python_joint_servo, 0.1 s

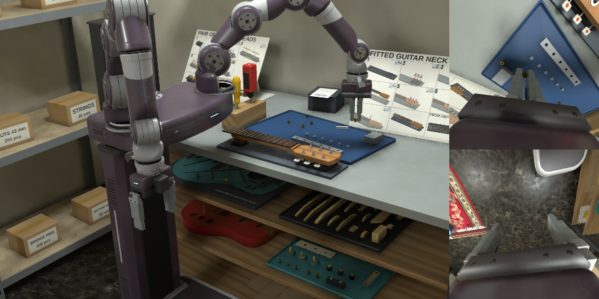R joints 32 22 25 122 0 10 -32, 300 -338 86, 0 0 -100, 0 100 0, 94. L joints 40 42 12 86 -1 40 77, 415 483 118, 0 1 -100, -90 -44 -1, 12. Torso joints 738. Base. Camera 1238 -1153 767, -60 70 -39, 77 64 -5
right.servo_j([0.556, 0.385, 0.444, 2.135, -0.001, 0.179, -0.555])
right.gripper.move(0.094)
left.servo_j([0.691, 0.733, 0.208, 1.495, -0.009, 0.693, 1.346])
left.gripper.move(0.012)
torso.move(0.738)
base.move(0.000, 0.000, 0.000)

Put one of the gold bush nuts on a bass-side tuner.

right.servo_j([0.557, 0.385, 0.444, 2.135, 0.002, 0.179, -0.559])
left.servo_j([0.597, 0.603, 0.268, 1.657, -0.008, 0.617, 1.800])
left.gripper.move(0.008)
